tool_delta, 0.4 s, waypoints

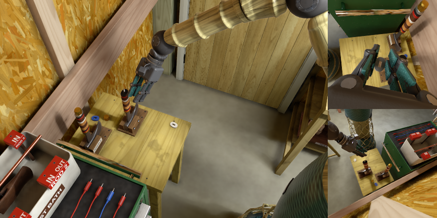R -102 927 703, -45 80 -39, -66 0 75, 25. Camera 1215, 0 82 57, 100 0 0

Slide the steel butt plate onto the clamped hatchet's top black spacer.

R532533484520501473494
